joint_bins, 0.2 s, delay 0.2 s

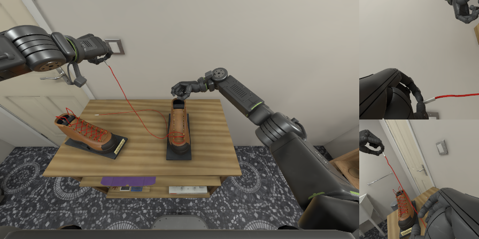R joints 65 19 -59 57 125 -68 -3, 568 21 333, -64 64 -43, 71 70 0, 6, tips 15 26 90, 15 53 92, 5 36 62, -8 34 55, -18 33 50. L joints 129 67 -120 115 54 -37 13, 594 268 490, 67 27 -69, -61 73 -30, 0, tips 15 -32 91, 17 -44 92, 5 -37 54, -9 -35 48, -18 -34 44. Torso joints 848. Base. Head 0 50. Camera 131 1 714, 64 0 -77, 0 -100 0

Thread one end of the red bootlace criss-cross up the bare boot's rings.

128 128 128 128 128 128 128 19 128 128 128 128 128 128 128 128 128 128 128 128 128 128 128 100 123 136 144 77 117 175 0 128 128 128 128 128 128 128 128 128 128 128 128 128 128 128 128 128 128 128 128 128
